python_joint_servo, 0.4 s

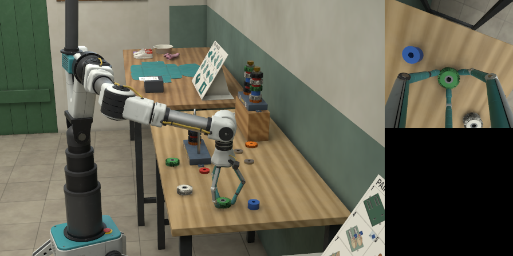R joints 84 100 -94 76 -85 76 3, 335 -711 16, 0 0 -100, -88 47 0, 53, tips 0 -33 199, 29 17 199, -28 16 199. Torso joints 300. Base. Camera -484 -2219 917, 40 85 -34, 91 -42 0
arm.servo_j([1.473, 1.750, -1.649, 1.319, -1.484, 1.333, 0.047])
arm.gripper.move(0.053)
arm.move_thumb(0.000, -0.033, 0.199)
arm.move_index(0.029, 0.017, 0.199)
arm.move_middle(-0.028, 0.016, 0.199)
torso.move(0.300)
base.move(0.000, 0.000, 0.000)

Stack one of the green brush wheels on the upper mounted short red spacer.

arm.servo_j([1.525, 1.768, -1.600, 1.364, -1.523, 1.425, 0.082])
arm.gripper.move(0.036)
arm.move_thumb(0.000, -0.014, 0.194)
arm.move_index(0.004, 0.002, 0.192)
arm.move_middle(-0.003, 0.002, 0.191)
